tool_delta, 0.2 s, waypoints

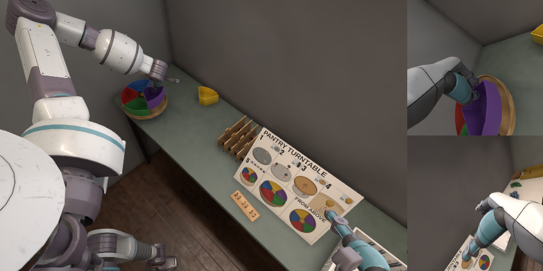R 301 438 90, 34 54 77, 92 -1 -39, 119, tips 21 -14 152, 30 130 154, 6 130 154. L -272 864 918, -34 94 1, 6 3 -100, 0, tips 21 -47 153, 33 -65 155, 8 -66 154. Base. Camera 1024, -1 82 57, 100 1 0

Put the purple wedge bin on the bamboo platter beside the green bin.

R500500500t500500500i500500500m500500500 L507501519500501500500t502474490i497514494m499513493 B500500500
